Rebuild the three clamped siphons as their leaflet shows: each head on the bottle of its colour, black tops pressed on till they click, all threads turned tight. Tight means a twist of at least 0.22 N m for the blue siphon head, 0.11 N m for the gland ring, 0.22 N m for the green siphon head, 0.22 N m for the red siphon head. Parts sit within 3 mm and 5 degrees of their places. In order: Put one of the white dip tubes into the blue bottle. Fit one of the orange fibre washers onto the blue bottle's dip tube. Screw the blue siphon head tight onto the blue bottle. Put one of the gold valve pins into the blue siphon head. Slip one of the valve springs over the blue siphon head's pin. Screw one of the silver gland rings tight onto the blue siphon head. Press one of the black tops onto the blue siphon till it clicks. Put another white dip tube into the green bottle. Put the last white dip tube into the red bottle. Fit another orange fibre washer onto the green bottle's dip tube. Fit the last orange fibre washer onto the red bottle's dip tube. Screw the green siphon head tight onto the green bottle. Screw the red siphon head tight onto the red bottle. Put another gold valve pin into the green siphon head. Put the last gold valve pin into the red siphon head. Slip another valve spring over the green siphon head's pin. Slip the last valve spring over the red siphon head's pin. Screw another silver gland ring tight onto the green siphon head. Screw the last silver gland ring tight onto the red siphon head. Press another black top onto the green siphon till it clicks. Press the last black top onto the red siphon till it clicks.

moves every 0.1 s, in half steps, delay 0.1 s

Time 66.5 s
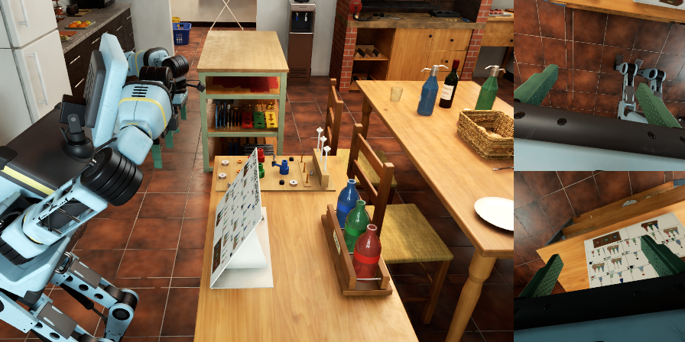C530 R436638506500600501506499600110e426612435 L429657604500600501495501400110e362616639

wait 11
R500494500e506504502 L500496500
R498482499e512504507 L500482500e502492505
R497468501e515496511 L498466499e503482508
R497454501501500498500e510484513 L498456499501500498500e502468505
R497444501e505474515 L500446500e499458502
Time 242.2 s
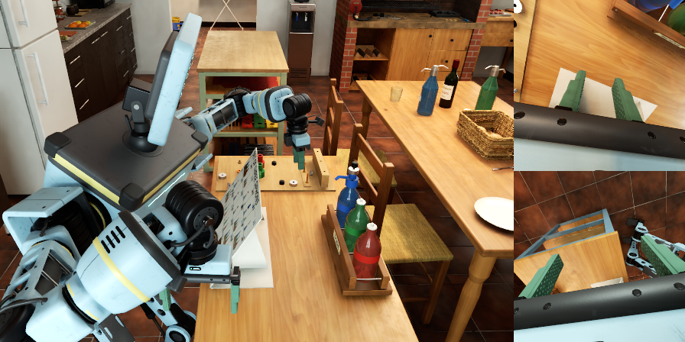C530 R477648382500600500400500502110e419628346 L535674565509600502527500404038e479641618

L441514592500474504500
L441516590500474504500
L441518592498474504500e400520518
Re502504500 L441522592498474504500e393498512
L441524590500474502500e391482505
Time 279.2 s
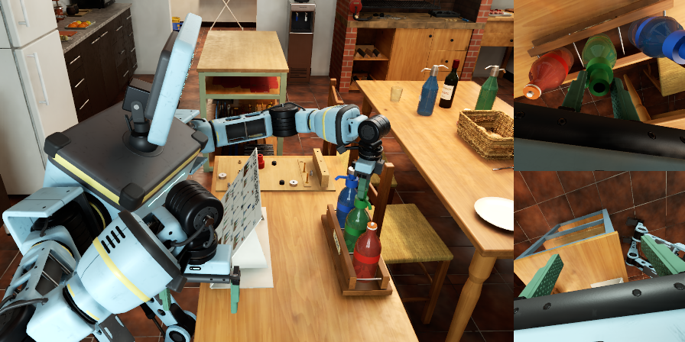C530 R477648382500600500400500502110e419628346 L583675522499600500546500589034e523634566

L502500500498414498500
L502500500500396500500
L500500500500392500500e500498500
L500500500500394500500
L500500500498394500500
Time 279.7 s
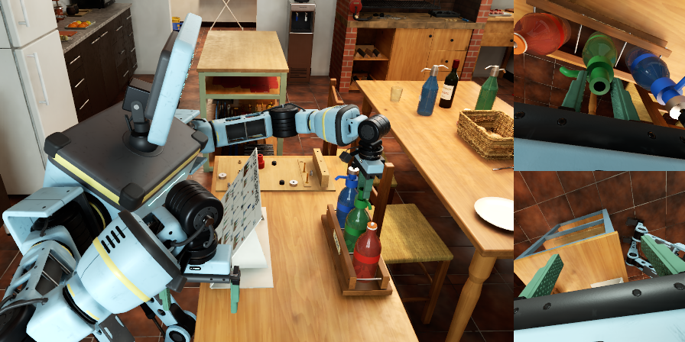C530 R477648382500600500400500502110e419628346 L583675522500600500474500597034e522635566

L500502500498394502500e500498500
L500500500500392502500
L500498500500394500500
L500500500500394500500e500498500
L500502500500394502500
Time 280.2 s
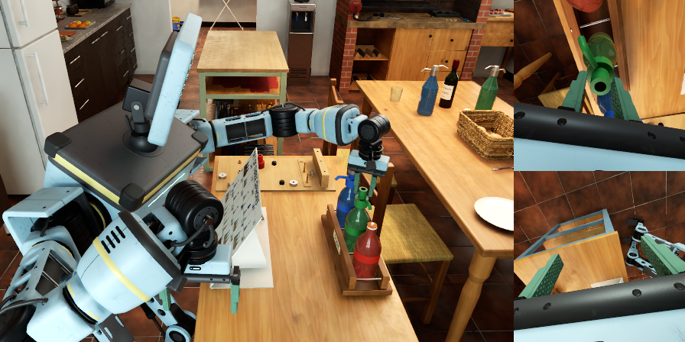C530 R477648382500600500400500502110e419628346 L583675522500600500405500530034e522635566

L500500500498392500500
L500500500498394500500e502498500
L500500500500394502500
L500500500500392502500
L500502500500392500500e500498500
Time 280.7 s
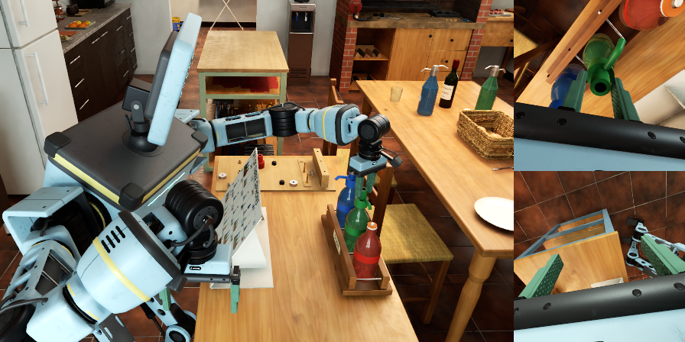C530 R477648382500600500400500502110e419628346 L583675522500600500423500436034e522634566

L500500500500394500500
L500498500498394500500
L498502500498394500500e502500502
L500500500500392500500
L500500500500392500500
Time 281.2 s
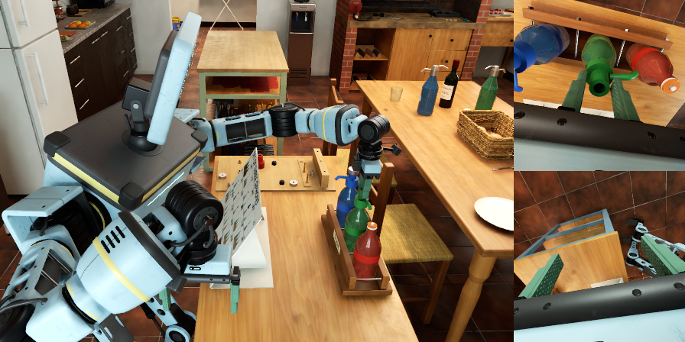C530 R477648382500600500400500502110e419628346 L583675522500600500513500401034e522634567

L500498500498394500500e500498502
L500500502498394502500
R500500500 L500500500498392502500
L500500498500394500500e500494498
L500500500500404500466
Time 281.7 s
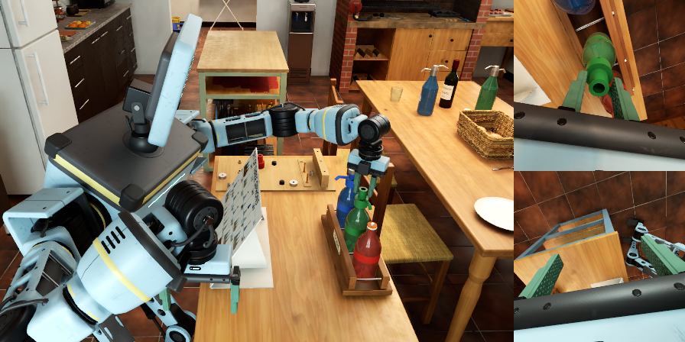C530 R477648382500600500400500502110e419628346 L583675522500600500595500467034e522634566

L500498500500442500500
L500502500500480500500
L502502500
L502502500500510500500
L502502500500550500500
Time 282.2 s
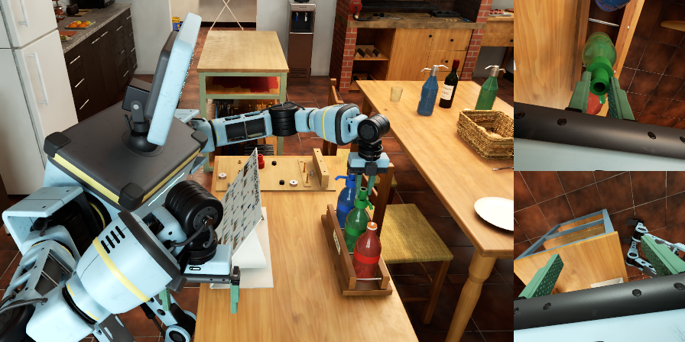C530 R477648382500600500400500502110e419628346 L583675522500600500600500502024e522634567

L502502500500588498500
L502502500500606498500
L502502500500608498500e500498502
L502502500500608498500
L502502500500608498500
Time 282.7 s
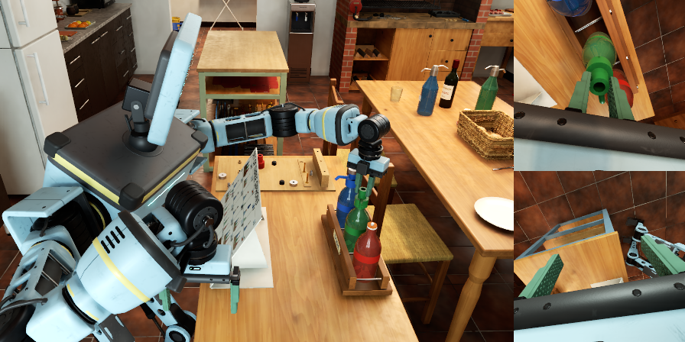C530 R477648382500600500400500502110e419628346 L583675522499600500568500426024e522634566

L502502500500606498500e498498504
L502502500500606498500
L502502500500606498500
L502502500500606498500
L502502500500606498500e496498506
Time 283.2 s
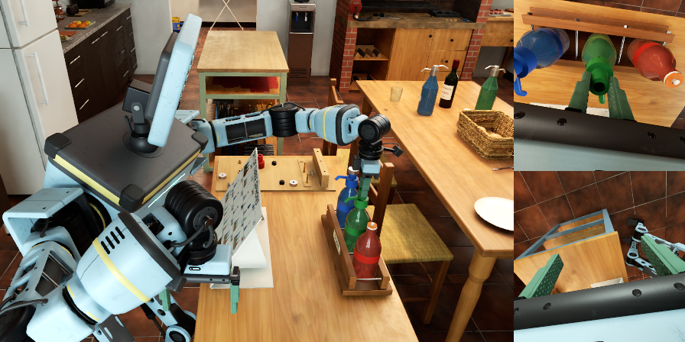C530 R477648382500600500400500502110e419628346 L583675522499600500474500403024e523635566

L502502500500606498500
L502502502500606498500
L502502502500608498500
L502502502500608498500e500498502
L502502500500606498500
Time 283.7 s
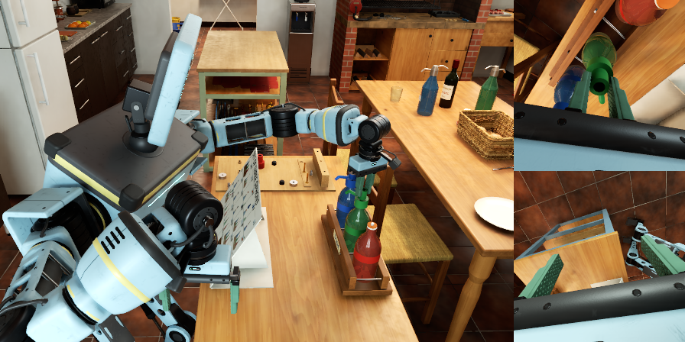C530 R477648382500600500400500502110e419628346 L583675522499600500405499470024e523634566

L502502500500606498500
L502502502498608498500
L502502502498606498500e497498508
L502502502500606498500
L502502500500606498500
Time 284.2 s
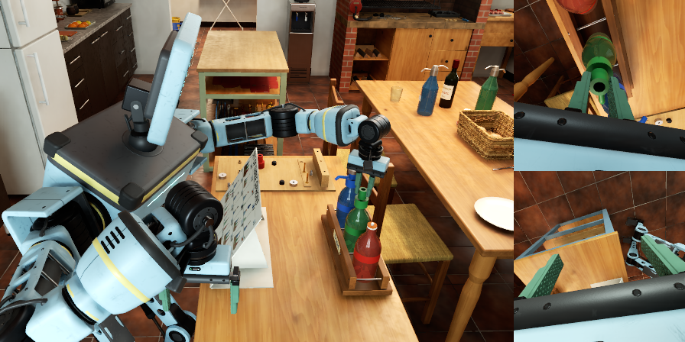C530 R477648382500600500400500502110e419628346 L583675522499600500418499557024e523634566

L504502500498606498500
L504502500498606498500e495496508
L502502500498608498500
L502502500498608498500
L502502500498598498500
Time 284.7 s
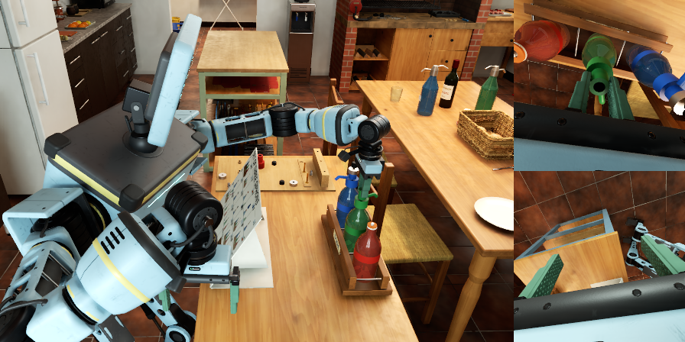C530 R477648382500600500400500502110e419628346 L583675522499600500503500600024e523634566

L504502500498558498500
hold
hold
L502502500500500500500
hold
hold
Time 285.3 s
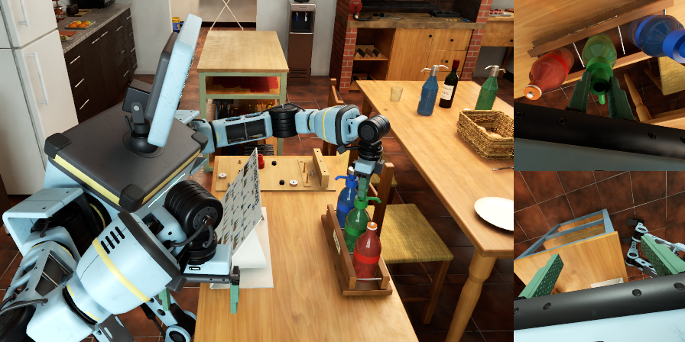C530 R477648382500600500400500502110e419628346 L583675522499600500548500588024e523635566

hold
hold
L502502500500498500510
hold
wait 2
L498498500498480500500
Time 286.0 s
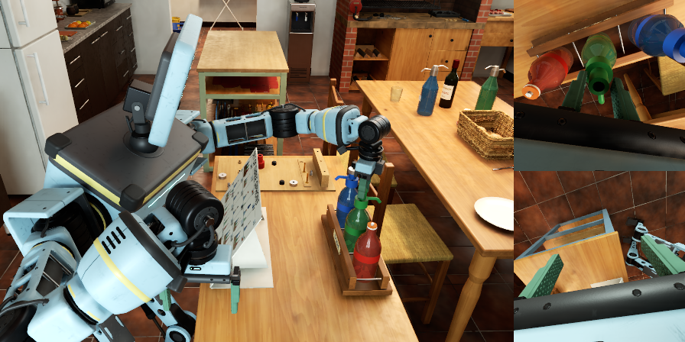C530 R477648382500600500400500502110e419628346 L583675522499600500547500588034e523635566

L500498500498438498500
L502500500500408500500
L502502500500398500500
L500500500500396500500e500496500
L500500500500396500500
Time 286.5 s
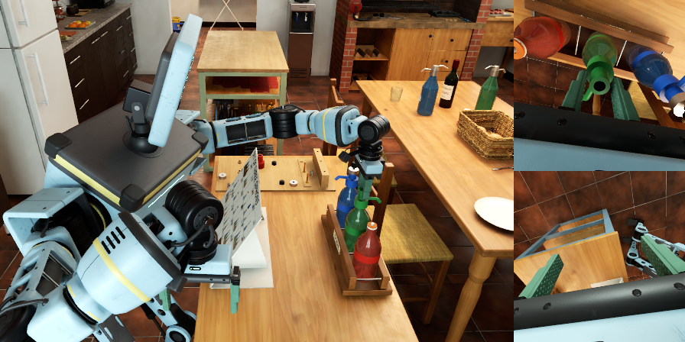C530 R477648382500600500400500502110e419628346 L583676522500600500480500598034e523636566

L500498500498394500500
L500502500498396502500e500498500
L500500500500396502500
L500500500500396500500
L500500500500396500500
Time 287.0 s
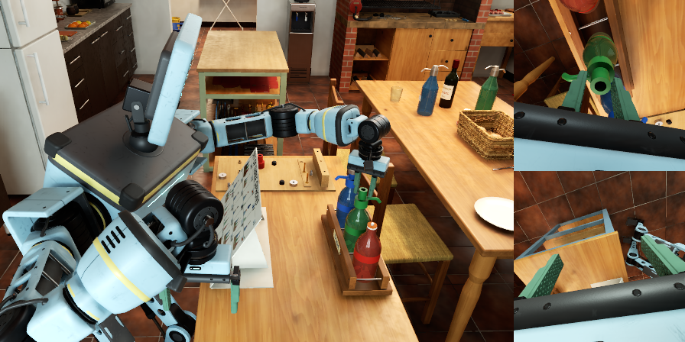C530 R477648382500600500400500502110e419628346 L583675522500600500407500537034e523635566

L500500500500396500500e500496500
L500500500500396502500
L500500500498396500500
L500500500498396500500
L500500502500396500500e500498500
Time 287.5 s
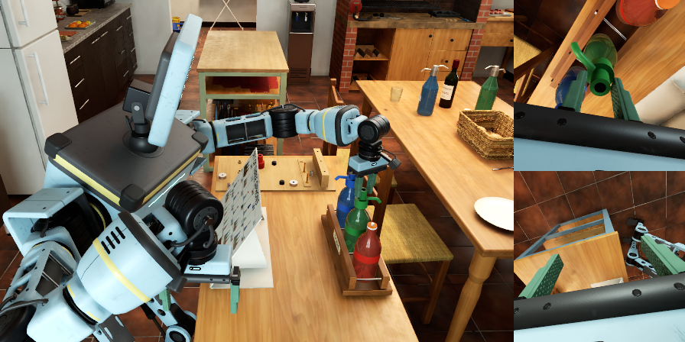C530 R477648382500600500400500502110e419628346 L583675522500600500417500444034e523635566

L500500500500396502500
L500500498498396500500
L500502500498396500500e502498500
L500500502500396500500
L500498500500396502500
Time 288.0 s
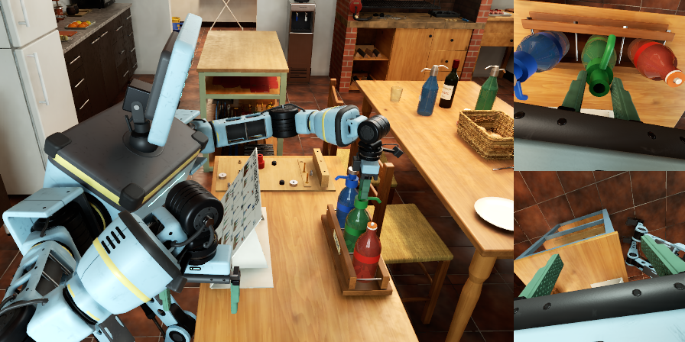C530 R477648382500600500400500502110e419628346 L583675522500600500500500400034e523635567

L500500498498394502500
L500500500498396500500e498496506
L498500502500398500500
L500498502500414500500
L500500498500456500500
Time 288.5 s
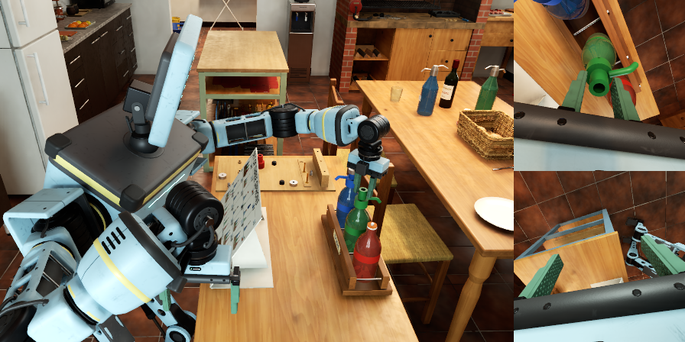C530 R477648382500600500400500502110e419628346 L583675522500600500582500443034e523635567

hold
hold
L500500500500500500466
hold
hold
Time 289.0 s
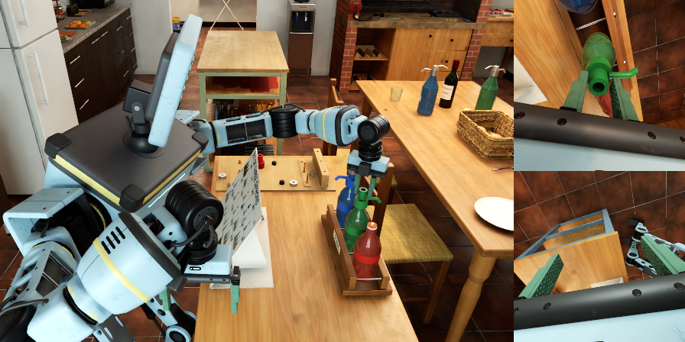C530 R477648382500600500400500502110e419628346 L583675522500600500589500454025e523635566

L502500500
L502500500500522500500
L502500500500562500500
L502500500500592500500e498496502
L502500500500604500500
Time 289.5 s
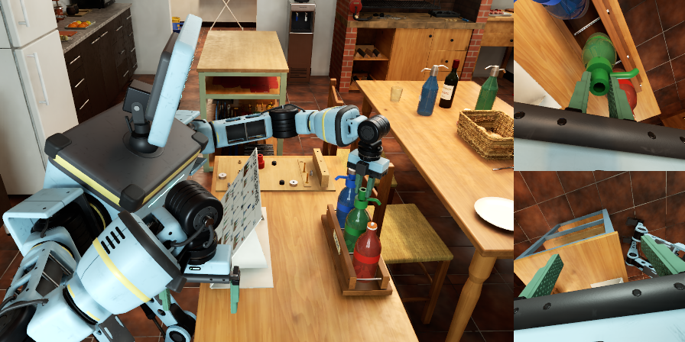C530 R477648382500600500400500502110e419628346 L583675522500600500571500430024e523636566

L502500500500606498500
L502500500500604498500
L502500500500604498500e502496498
L502500500500604498500
L502500500500604498500
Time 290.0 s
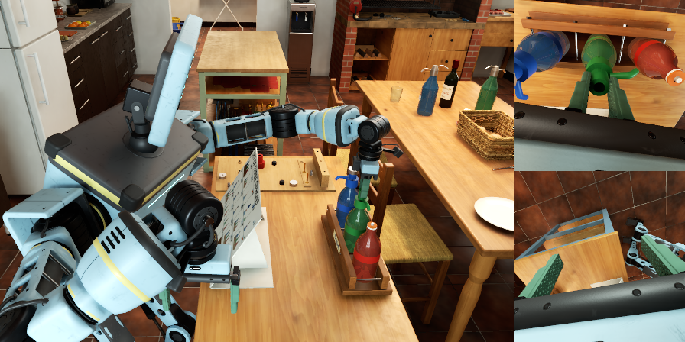C530 R477648382500600500400500502110e419628346 L583675522500600500481500402024e523635566

L502500500500604498500
L502500502500604498500e502496500
L502500502500604498500
L502500502500602498500
L502500502500604498500
